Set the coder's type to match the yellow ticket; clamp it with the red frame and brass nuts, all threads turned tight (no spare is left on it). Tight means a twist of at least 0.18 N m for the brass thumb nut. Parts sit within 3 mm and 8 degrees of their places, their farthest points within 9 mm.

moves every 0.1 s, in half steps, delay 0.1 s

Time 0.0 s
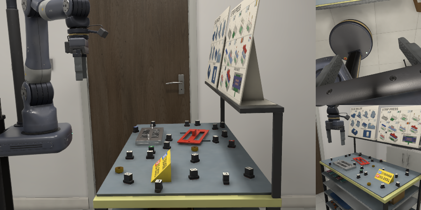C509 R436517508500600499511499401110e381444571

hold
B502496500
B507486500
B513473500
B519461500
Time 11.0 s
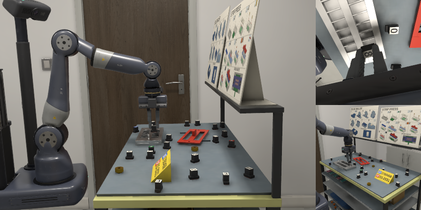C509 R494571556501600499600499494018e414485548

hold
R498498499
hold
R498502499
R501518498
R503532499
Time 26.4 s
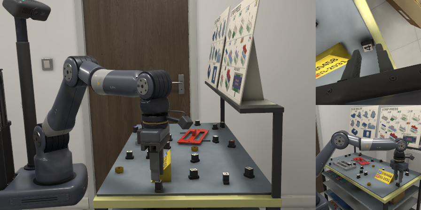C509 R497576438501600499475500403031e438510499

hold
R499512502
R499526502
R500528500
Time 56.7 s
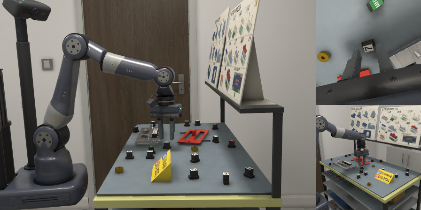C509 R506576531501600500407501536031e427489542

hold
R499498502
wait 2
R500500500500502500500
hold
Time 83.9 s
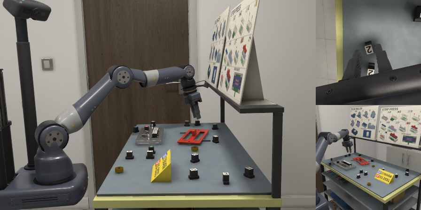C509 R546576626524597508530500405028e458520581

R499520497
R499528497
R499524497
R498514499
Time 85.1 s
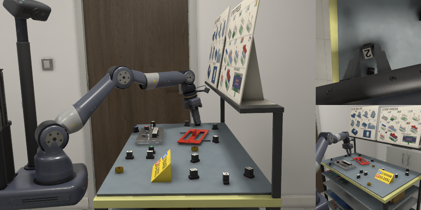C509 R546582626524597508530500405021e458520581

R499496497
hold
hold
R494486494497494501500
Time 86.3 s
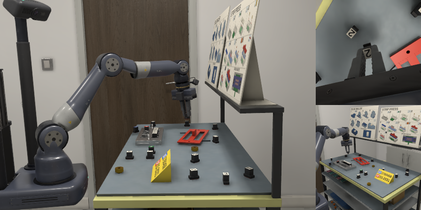C509 R531570612512599506583493445014e449507573

R442482448492428510500
R444482449495428509500
R441484449497426510500
R441486449497426510500
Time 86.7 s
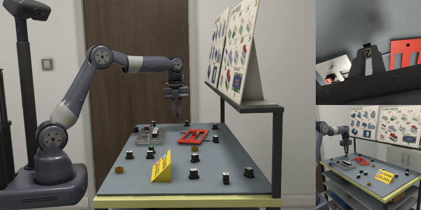C509 R519567601503600505600497496014e441499567

R443490450500428509500
R444492449501428510500
R442494448501428510500
R443496450504428509500
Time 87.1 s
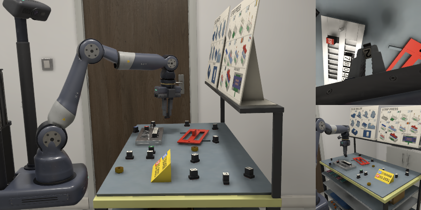C509 R506565590493600504587504548014e433493561

R444500449506428510500
R444504449508430511500
R443506450510430510500
R445508451510432510500
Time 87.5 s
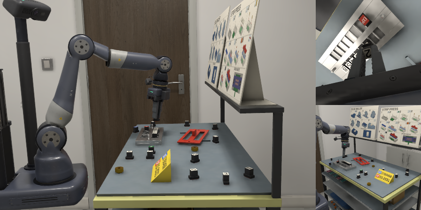C509 R494566580484599503550505586014e425489556

R452512455510438510500
R462520465510450508500
R474526477507468504500
R488522489504484502500
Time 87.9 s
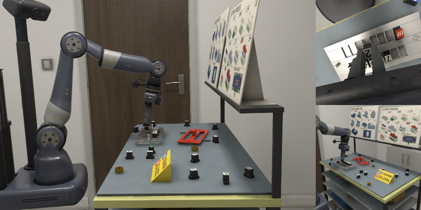C509 R485570571477597502511500599014e420487552

R496510495
hold
hold
R500516500
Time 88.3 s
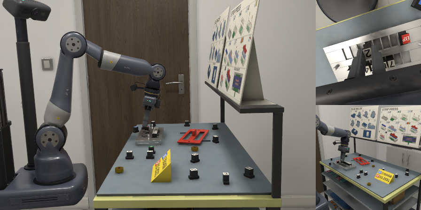C509 R484572570477597502506500600014e420487552

R500532500499498502500
R498532499
R498522499
R498514499
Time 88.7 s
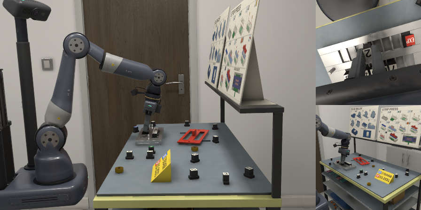C509 R484577570476597501505500600014e422488553

R500510500
R500506500
hold
hold
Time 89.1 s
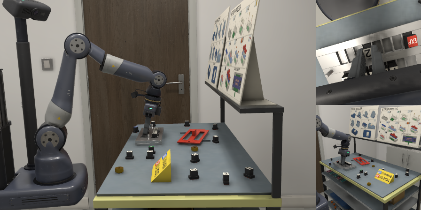C509 R484579571476597501505500600014e423488553

R499500497501500498517
hold
hold
hold
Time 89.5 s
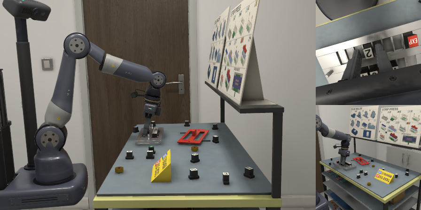C509 R484580570476597502505500600031e423488553

R500496500
R502478496498502499500
R506462485498504499500
R520454459496512498500
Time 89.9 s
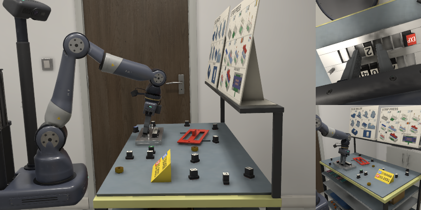C509 R484577570477597501506500600031e422488553

R534458434496522495500
R544466417495526493500
R548474408493528492500
R549480406493530492500
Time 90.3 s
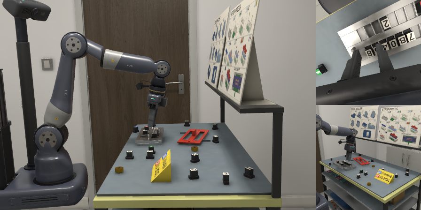C509 R491569558480598502520502598031e422487549

R550484404493532492500
R550490404493530492500
R551496403493530492500
R549500406496530491500
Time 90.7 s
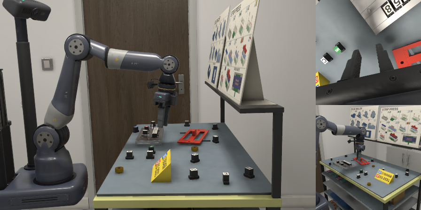C509 R503565534487599501544505590031e428489543

R550502404496532491500
R550506404496530491500
R550512404496530491500
R550516404496530491500
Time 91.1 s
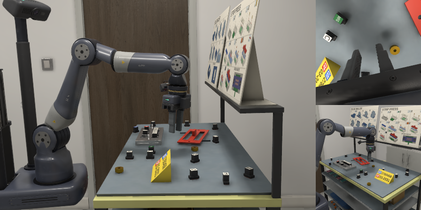C509 R514566514493600501564504577031e436494536

R547520410498530492500
R543524418498528492500
R538530427499524493500
R524532452498516495500
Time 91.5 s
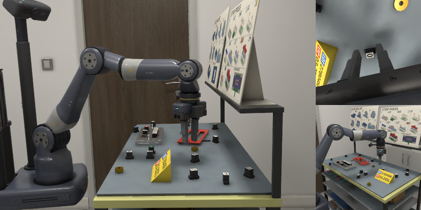C509 R525571495499600500579501561031e446502526

R513528477499508497500
R504516493
hold
hold
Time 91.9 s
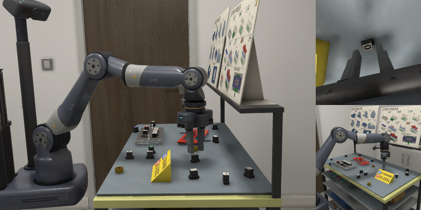C509 R527576489500600500583499556031e450507522

hold
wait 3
R498498504
hold
hold
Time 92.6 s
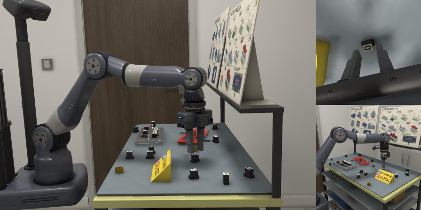C509 R527576490501600500583500556031e450507522

hold
R498512499
R496524498
R496526498
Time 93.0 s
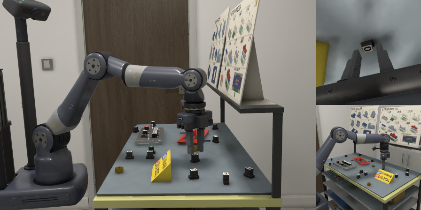C509 R527578490501600500583500556031e450507522

R497518501498500499500
R499510502
hold
hold
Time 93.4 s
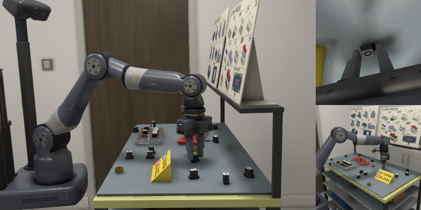C509 R527582490501600499583500556031e450507522

hold
R498498499500500500479
hold
hold
hold
